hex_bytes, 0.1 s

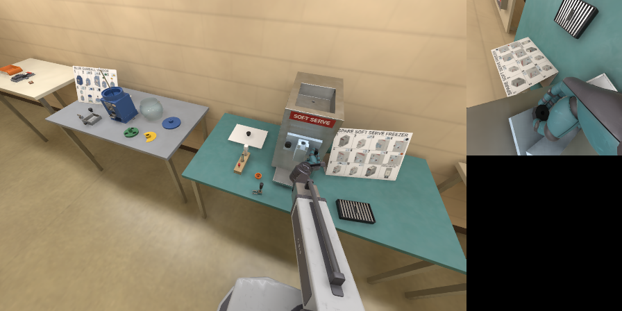R 416 693 632, 29 -12 95, 59 80 -8, 26, tips 16 26 122, 24 66 123, 6 68 123, -8 29 65, -17 31 56. Base. Head 21 48. Camera 961, 0 75 66, 100 0 0

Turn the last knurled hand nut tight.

800800800804815834DDA80A7AC81A80783480780082F80C800800800800800800800800800800800
